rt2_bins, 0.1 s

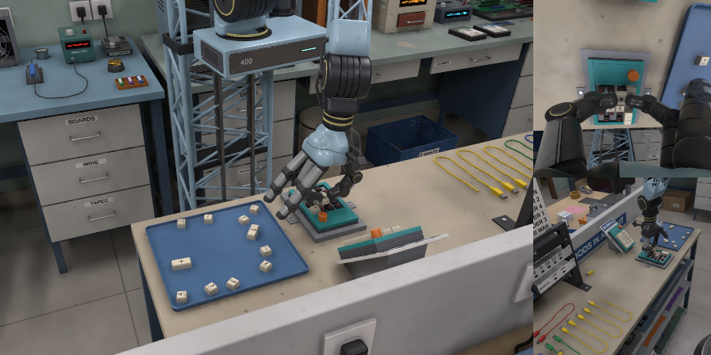R 627 -121 57, -1 -8 -100, -14 -99 8, 10, tips 0 -19 158, 30 114 166, 0 15 160, -30 116 164. Camera 1317 -691 686, -71 44 -55, 52 86 1

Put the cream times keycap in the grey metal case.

0 129 127 126 128 128 128 244 128 128 128 128 128 128 128 128 128 128 128 128
